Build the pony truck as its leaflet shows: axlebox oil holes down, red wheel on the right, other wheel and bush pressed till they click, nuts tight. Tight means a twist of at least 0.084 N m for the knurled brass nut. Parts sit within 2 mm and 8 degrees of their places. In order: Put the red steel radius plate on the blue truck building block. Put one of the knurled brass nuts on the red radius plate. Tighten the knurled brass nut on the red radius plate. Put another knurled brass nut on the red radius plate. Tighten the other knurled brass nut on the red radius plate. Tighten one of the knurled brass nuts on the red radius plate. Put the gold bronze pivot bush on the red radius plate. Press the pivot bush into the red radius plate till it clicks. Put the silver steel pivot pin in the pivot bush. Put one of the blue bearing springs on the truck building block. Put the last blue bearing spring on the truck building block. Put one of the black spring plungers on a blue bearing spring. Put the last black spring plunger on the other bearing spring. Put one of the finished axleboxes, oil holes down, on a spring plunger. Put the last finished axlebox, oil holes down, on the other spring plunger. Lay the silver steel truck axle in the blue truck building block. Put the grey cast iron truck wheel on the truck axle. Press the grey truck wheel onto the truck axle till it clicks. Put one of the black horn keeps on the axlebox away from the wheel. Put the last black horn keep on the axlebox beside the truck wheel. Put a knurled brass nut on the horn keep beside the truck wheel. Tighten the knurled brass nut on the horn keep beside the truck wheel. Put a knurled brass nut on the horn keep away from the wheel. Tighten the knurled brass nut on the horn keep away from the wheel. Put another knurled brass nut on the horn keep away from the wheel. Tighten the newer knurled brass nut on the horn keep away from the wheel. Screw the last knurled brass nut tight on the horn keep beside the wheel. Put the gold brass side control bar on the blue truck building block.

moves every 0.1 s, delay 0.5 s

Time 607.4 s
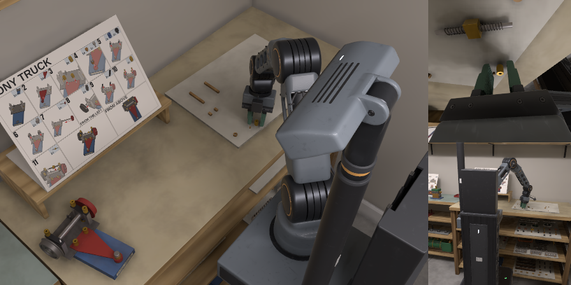C549 R535789521495598481597500476028e547682469

R500500499500500500496
R500500499500500500496
R500499500500500500496
R500499501500500500497
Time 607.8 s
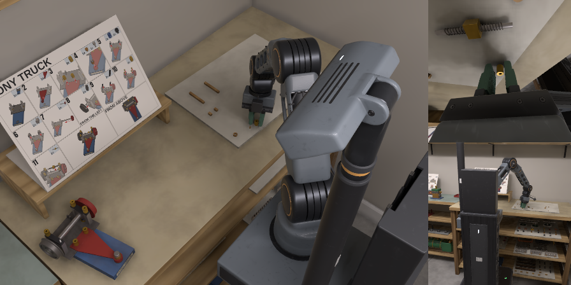C549 R535789522495598481597500476020e547682470

hold
R500500500500500500497
R500500500500500500497
R500500500500500500497
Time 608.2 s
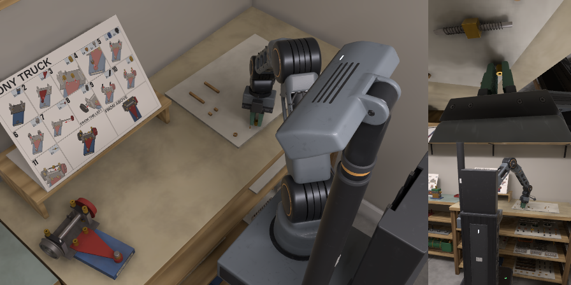C549 R535789521495598481597500476013e547682469

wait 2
R500497499
R499492499
R495484495
R490478490
R480475480
R470477469500502500500
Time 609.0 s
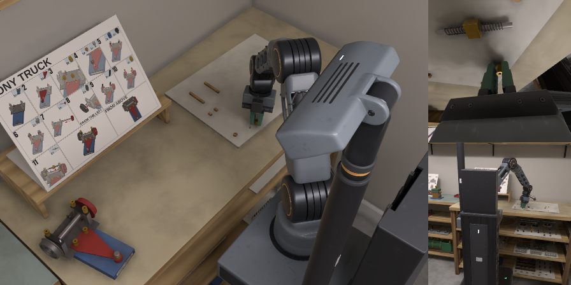C549 R535789522495598481597500476012e547682469

R461480461500503500500
R457484457500503500500
R454488455500503500500
R453490455499504500500
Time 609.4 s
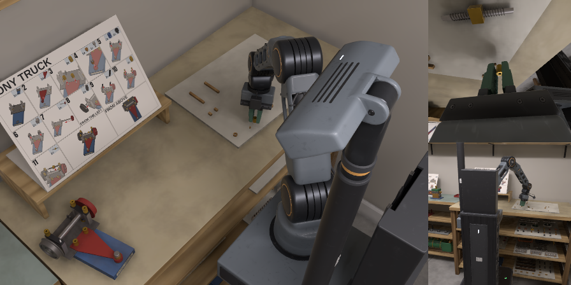C549 R533783519495598481597500476012e547679465

R453491455499504501500
R453492455499504501500
R452493455500503500500
R451494455500503500500
